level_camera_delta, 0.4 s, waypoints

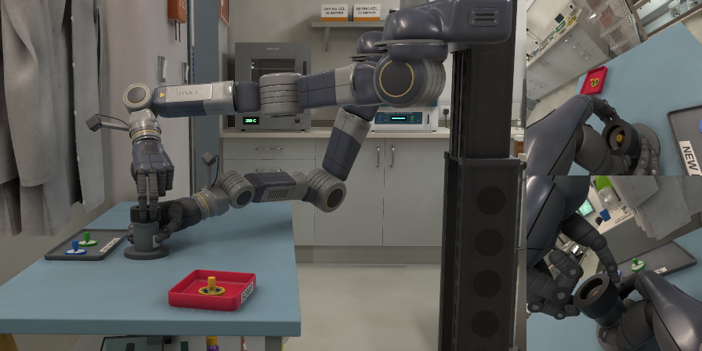R -235 295 1229, -31 42 -85, -94 0 35, 43, tips 15 17 124, 24 74 125, 7 76 125, -10 43 56, -22 42 51. L -236 238 1228, 0 100 0, -34 0 94, 51, tips 15 -13 124, 24 -79 125, 7 -79 125, -10 -43 56, -22 -42 51. Base. Camera 331, 0 14 99, 100 0 0

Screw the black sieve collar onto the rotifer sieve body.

R500503500500500499486t503545483i497475493m499476492r500500500l501500500 L500510499500500500485t502474495i498512498m500511497r500500500l501501500 B500500500
